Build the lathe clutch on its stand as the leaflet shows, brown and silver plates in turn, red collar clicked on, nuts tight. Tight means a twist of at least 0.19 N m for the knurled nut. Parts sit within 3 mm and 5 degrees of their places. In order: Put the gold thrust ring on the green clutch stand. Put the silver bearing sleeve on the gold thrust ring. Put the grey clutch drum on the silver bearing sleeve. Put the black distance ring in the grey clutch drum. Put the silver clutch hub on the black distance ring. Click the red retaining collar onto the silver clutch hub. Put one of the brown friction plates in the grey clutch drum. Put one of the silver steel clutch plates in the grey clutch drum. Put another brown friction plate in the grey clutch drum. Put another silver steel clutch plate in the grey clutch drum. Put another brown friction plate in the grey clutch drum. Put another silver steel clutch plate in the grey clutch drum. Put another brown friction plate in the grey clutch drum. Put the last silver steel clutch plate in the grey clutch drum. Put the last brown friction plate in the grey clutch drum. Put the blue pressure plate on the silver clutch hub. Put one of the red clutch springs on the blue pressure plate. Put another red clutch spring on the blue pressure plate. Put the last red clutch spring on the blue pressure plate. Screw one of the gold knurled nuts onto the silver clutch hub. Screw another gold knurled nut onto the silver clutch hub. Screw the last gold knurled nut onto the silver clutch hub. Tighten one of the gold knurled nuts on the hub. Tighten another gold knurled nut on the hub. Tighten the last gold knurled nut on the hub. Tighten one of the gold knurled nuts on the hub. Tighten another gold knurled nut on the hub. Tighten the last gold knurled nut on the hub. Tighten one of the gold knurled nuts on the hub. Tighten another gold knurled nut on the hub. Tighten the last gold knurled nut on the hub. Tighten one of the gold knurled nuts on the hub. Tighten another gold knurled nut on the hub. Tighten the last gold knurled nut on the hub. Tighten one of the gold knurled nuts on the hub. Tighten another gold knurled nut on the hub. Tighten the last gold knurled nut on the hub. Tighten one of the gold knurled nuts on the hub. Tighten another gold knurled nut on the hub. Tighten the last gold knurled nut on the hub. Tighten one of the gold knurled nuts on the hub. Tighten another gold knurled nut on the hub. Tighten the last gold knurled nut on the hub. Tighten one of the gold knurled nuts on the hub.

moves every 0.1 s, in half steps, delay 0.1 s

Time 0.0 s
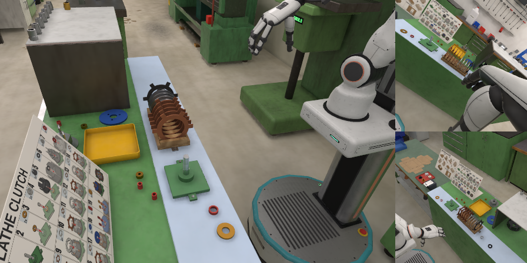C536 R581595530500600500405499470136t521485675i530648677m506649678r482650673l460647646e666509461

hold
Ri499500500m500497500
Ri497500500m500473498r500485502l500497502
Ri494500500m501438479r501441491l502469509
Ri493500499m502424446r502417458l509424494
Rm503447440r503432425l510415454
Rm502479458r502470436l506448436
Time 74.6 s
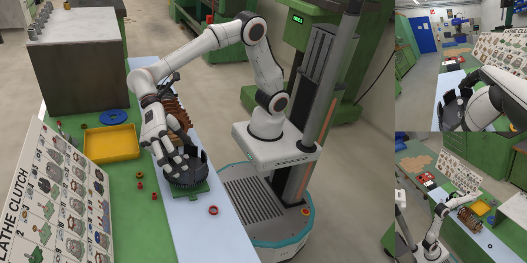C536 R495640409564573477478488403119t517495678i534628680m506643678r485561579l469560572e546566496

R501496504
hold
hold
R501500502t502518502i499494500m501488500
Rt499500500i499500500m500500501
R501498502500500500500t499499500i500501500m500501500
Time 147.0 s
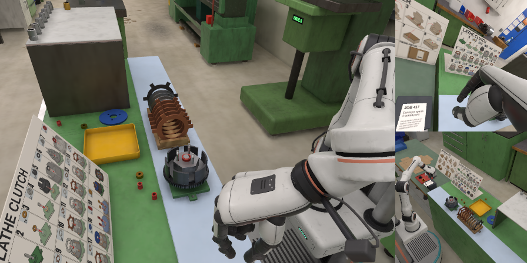C536 R522618320502600498404502527003t522549677i522584678m509562605r486557593l470555584e607556404

R476492614493516498500
R473490624492518496500
R471492629492518496500
R473492630493520498500
R475492629494520500500
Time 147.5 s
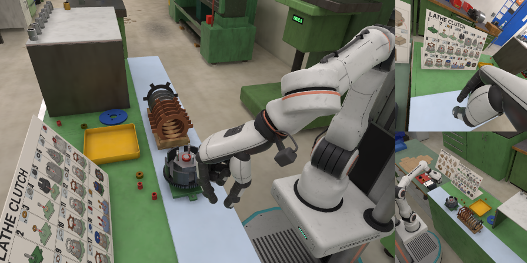C536 R515616352504599488409508541003t521549677i522584678m509562606r486557593l470555584e618555420

R474494632494520502500
R474494627494520502500
R473494630493522505500
R475496629494522506500
R476496631496522506500
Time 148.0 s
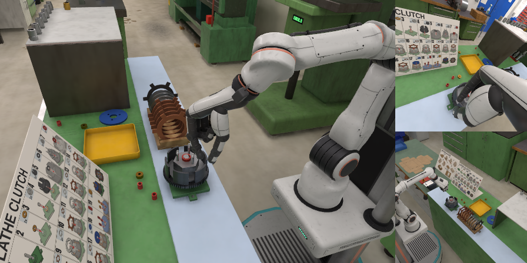C536 R508615386499598478418512556003t521549677i522584678m509562606r486557593l470555584e632556425

R476498631496522506500
R477498629494522508500
R477500631495522510500
R479500630498524511500
R479500630498526511500
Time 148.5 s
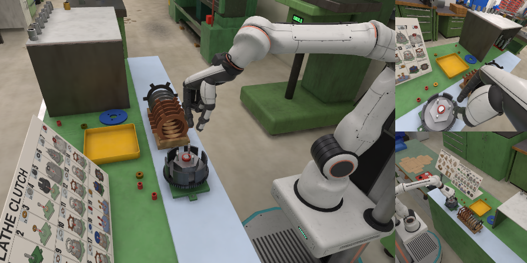C536 R501614422488595472430512571003t521549677i522584678m509562606r486557593l470555584e638558417

R478500626498526511500
R479504628498526513500
R480504625496526514500
R481506627496526514500
R479510624499526515500
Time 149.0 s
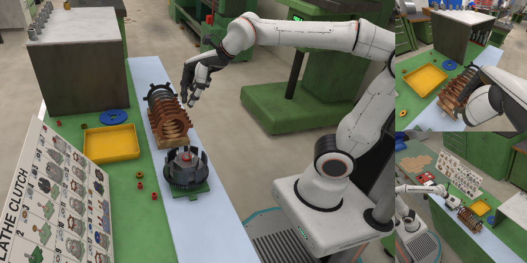C536 R494615457471591471447510584003t521549677i522584678m509562606r486557593l470555584e631556411

R479516617501526515500
R479520605500524513500
R479526579499520511500
R478530548500514506500
R484526520501508504500
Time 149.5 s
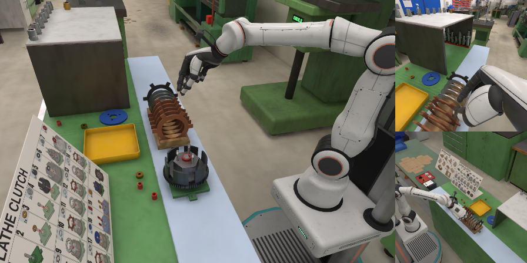C536 R488620484456586475463508593003t521549677i522584678m509562606r486557593l470555584e619555415

R489518504
R494510496503502501500
hold
hold
hold
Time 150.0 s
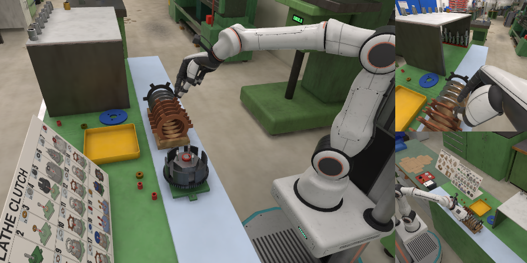C536 R486623485454586477466507594003t521549677i522584678m509562606r486557593l470555584e617555416

hold
hold
hold
R501500497
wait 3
R497504499
R495508498
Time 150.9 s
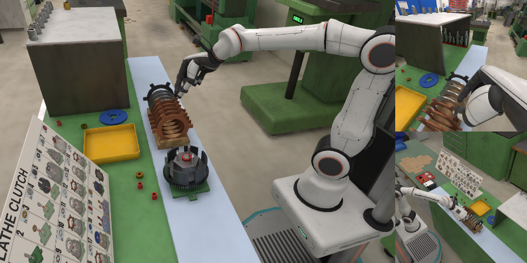C536 R486623485454586477466507594003t521549677i522584678m509562606r486557593l470555584e617555416

R492514496
R492514494
R494514494
R494512496
R497508497
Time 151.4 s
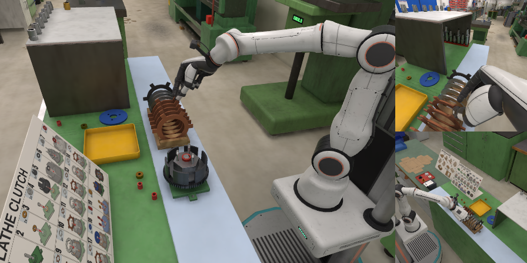C536 R484627484455586477466507594003t521549677i522584678m509562606r486557593l470555584e615555417

R499504498t500503500i500497500
R501500496t500506500i501495500
R502498495
Rt500505500i501495500
Rt499505500i500495500
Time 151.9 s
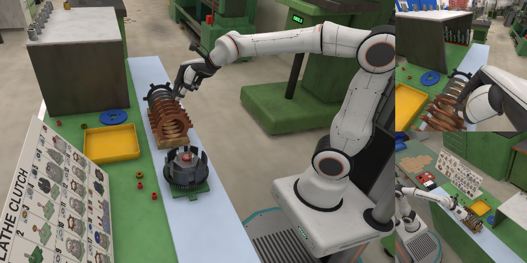C536 R483628483454586477466507594000t522554677i523580678m509562606r486557593l470555584e615555417

R500500500t499505500i500495500
Rt501512495i502488495m500500498r500500499l500500499
Rt503525489i505475488m500499495r500500496l500500496
Rt505535483i507466482l501500496
Rm500500495r500500496l501501496
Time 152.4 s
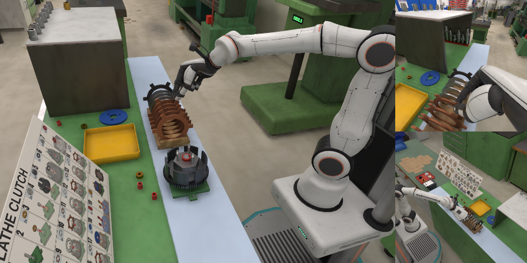C536 R483628483455586477466507594000t523557676i525576678m509562602r486557591l470555582e615555417

R501492497t503533485m500500495r500500496l501501496
R502484499i506467484r500500496
R500470500m500500496r500501496l500501497
R500458500m500500496r499501496l500501497
R502442499
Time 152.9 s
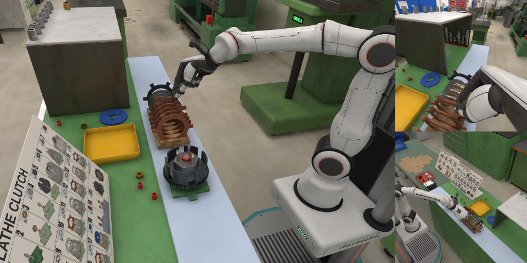C536 R483624483454586477466507594000t522558676i523576678m509562595r486557584l470557576e616555417

R502424499m500500496r499501497l500501497
R502408499
R501400497497500499500m500501497r500502498l500501498
R503404490491502499500
R507422483485504499500m500502498r500502499l500501499
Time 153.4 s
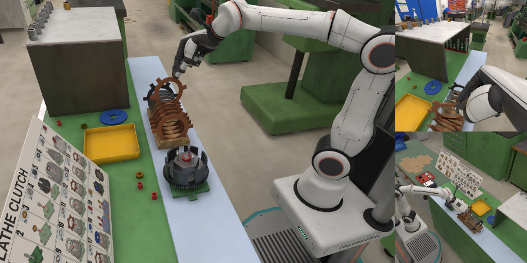C536 R484601482454586476467508594000t520559675i524577678m509563590r486559581l469558573e617555416

R513448470473506501500
R521472457462510500500
R526496447453512497500
R530512439446514496500
R531526436443514494500t507532486r500501499
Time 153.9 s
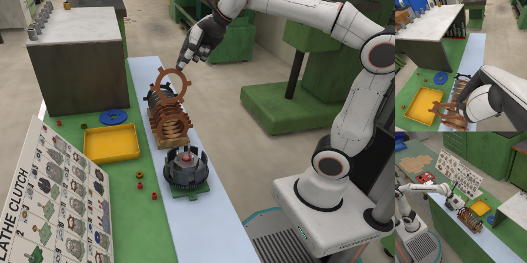C536 R489592470451574454476539589000t520559675i524577678m509564589r486560580l469559572e617555416

R532534434443514494500
R531542432444514492500
R534546433444516490500
R533554431444516490500
R535558429444516490500
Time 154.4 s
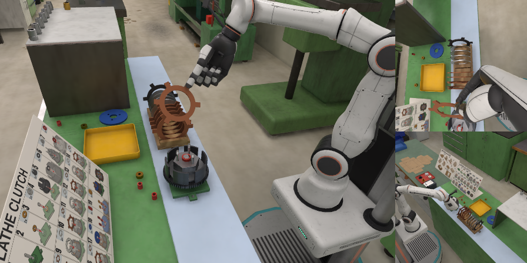C536 R497601450445546430492580559000t520559676i524577678m509564589r486561579l469559572e621555413

R533560429443514488500
R535564429443516488500
R533566431447516487500
R535568431447514487500
R528568441456512490500
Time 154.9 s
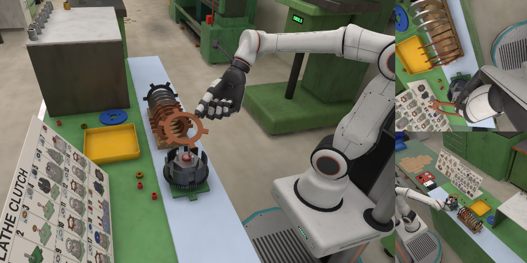C536 R505616431436513424506599512000t520558676i524576678m509564589r486561579l469559572e626556408

R523566456468510492500
R515564471478506493500
R508558487490502495500t508532486
R502550495
R501536497
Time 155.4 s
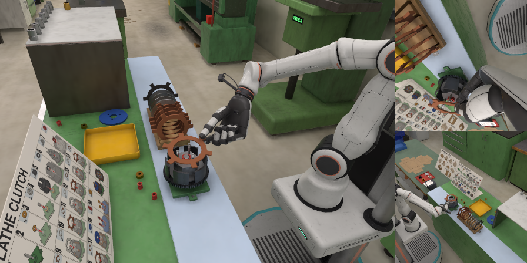C536 R509632422431500427511599489000t521558676i524576678m509564589r486561579l469559572e625556409

R502524499501500497500
R502516499
R500508500
R500502500
hold
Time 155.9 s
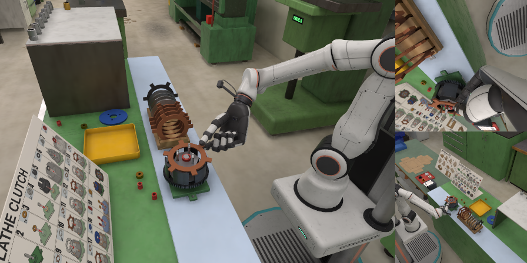C536 R509637422431501427512599490000t521558676i524576678m509564589r486561579l469559572e623555411

hold
R499500498492504501500
R497502497486508503500
R499502496491506503500
hold
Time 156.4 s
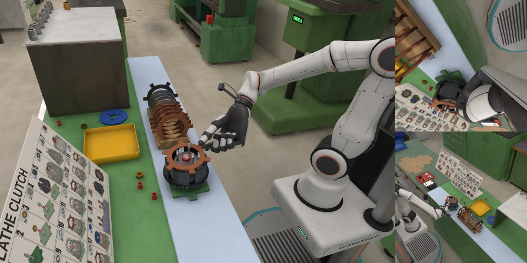C536 R508638422429497430511598484000t521558676i524576678m509564589r486561579l469559572e622555411

hold
R499502498498502501500t509532486
R499504498499502503500
R501506497
R502508499
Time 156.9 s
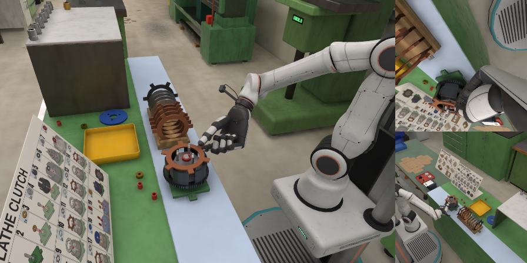C536 R508638422428495431510598483000t521558676i524576678m509564589r486561579l469559572e622555411

R500510500
R500508500
R501506497
hold
R501502497
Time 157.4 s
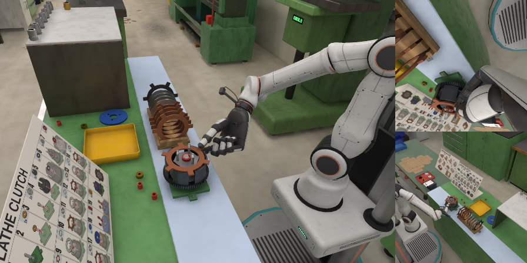C536 R508640421428495431510598483000t521558676i524576678m509564589r486561579l469559572e621555412

R499502498
R498502501
R499502503
R499502503
R501502504
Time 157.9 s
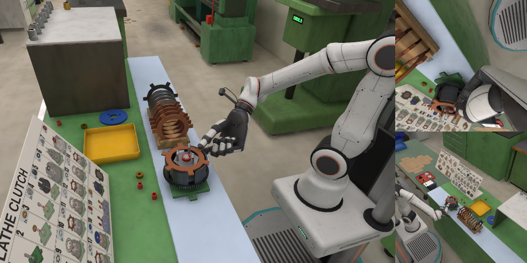C536 R508641422428495431510598483000t521558676i524576678m509564589r486561579l469559572e621555413

R503504503
R504504499
hold
R501504496
R499508498
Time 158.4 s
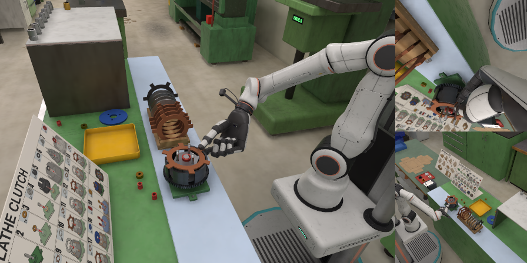C536 R508642422428495431509598483000t521558676i524576678m509564589r486561579l469559572e620555413

R498512501t510533485
R498514501
R498516501
R498516501
R498514501
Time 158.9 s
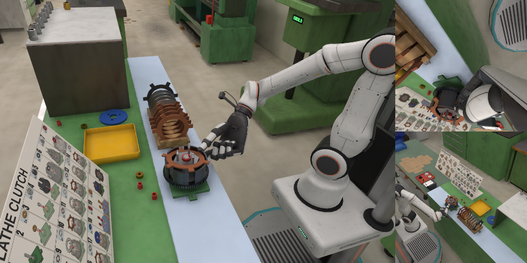C536 R508645422428494431509598483000t522558676i524576678m509564589r486561579l469559572e618555414

R497508499
hold
R499500498499498498500
hold
hold
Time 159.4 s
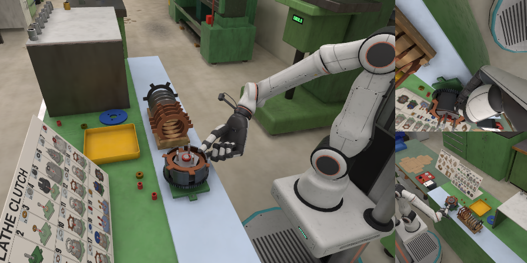C536 R508647422429495430510598483000t522558676i524576678m509564589r486561579l469559572e617555416

R499490498505500496500
R499478498513500494500
R499472498514500493500
R497472499514500493500t509531486
R497472497513500494500
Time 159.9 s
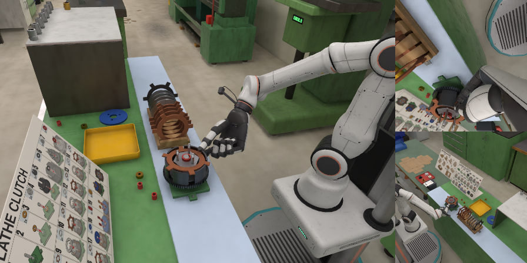C536 R508643422428504430514599491000t522559676i524577678m509564589r486561579l469559572e622555412

R497472497513500494500
R497472497514498493500
R497474499513498495500
R497482499508500497500
hold
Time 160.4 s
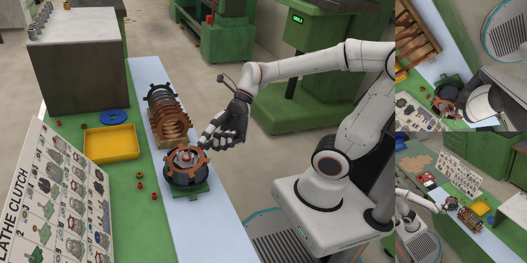C536 R508637421429517431520598504000t523558676i524576678m509564589r486561579l469559572e630556407

hold
hold
R500500500495500510500
R500502500491500518500
R503504501492500520500
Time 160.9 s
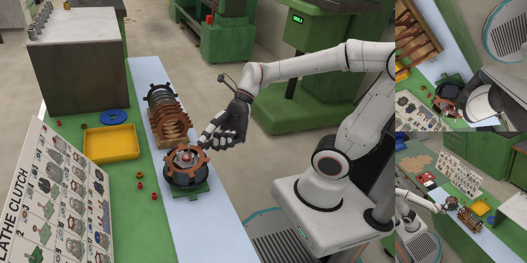C536 R508637421429513431516599502000t523558676i524576678m509564589r486561579l469559572e630556407

R500504500492500520500
R500504500491500518500
R500504500491500518500
hold
hold
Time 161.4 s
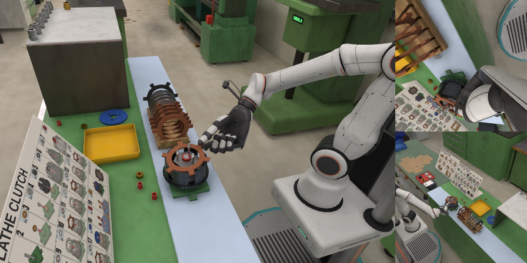C536 R508637422428496430500600495000t523557676i524576678m509564589r486561579l469559572e627556407

hold
hold
R499502498498500501500
R499506498
R499508498
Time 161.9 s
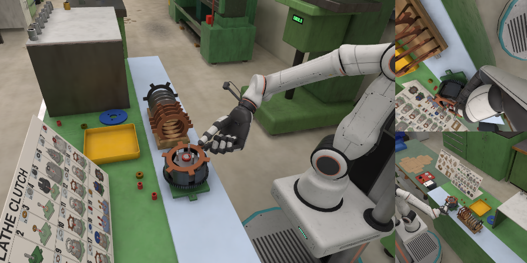C536 R508638421428496431499600494000t523557676i524576678m509564589r486561579l469559572e627556407

R499508498
R499510498
R499510498
R499506498
R501504496
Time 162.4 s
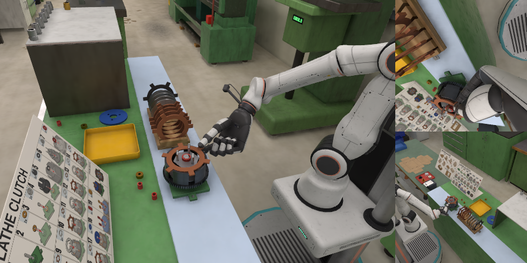C536 R508640421428495431499600494000t523557676i524576678m509564589r486561579l469559572e626556408

R499502496
R497502497
R496504499
R496504499
R496504501t506533486
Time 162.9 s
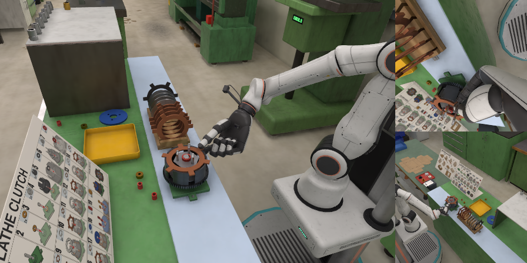C536 R508641422428495431499600494000t523558676i524576678m509564589r486561579l469559572e625556409

R498502501
R500502500
R501504497
R501504496
R501504496
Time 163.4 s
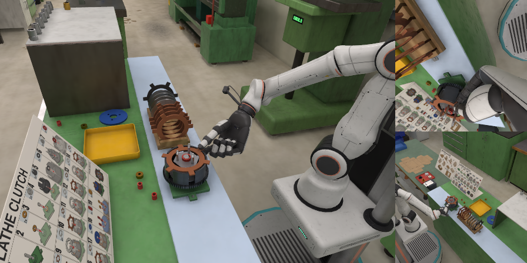C536 R508642422428495431499600494000t523558676i524576678m509564589r486561579l469559572e625555409

R499508498
R497512499
R497514499
R497516499
R497516499
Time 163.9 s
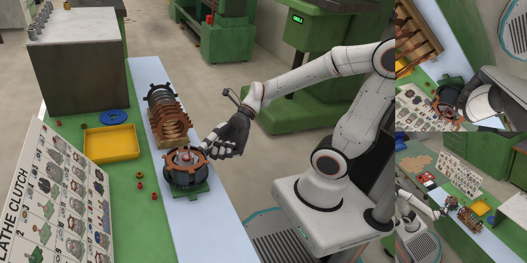C536 R508644422428495431499600494000t523558676i524576678m509564589r486561579l469559572e623555410

R497514499
hold
R499504498501498497500
hold
R497502499500500500500
